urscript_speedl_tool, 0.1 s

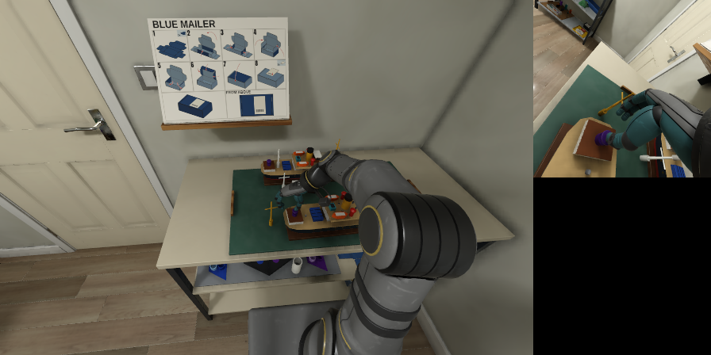R 74 529 417, 2 100 -1, -97 2 25, 33, tips 12 16 104, 18 62 105, 4 62 105. Base. Head -5 44. Camera 645, 0 69 73, 100 0 0

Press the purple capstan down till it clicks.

speedl(in_tool([0.001, -0.001, -0.034, 0.04, -0.02, 0.01]), a=5)
rq_move(145)
set_thumb([0.008, -0.025, 0.006])
set_index([0.001, 0.019, -0.002])
set_middle([0.000, 0.020, 0.000])
set_base([0.000, 0.000, 0.00])
set_head([0.00, 0.00])
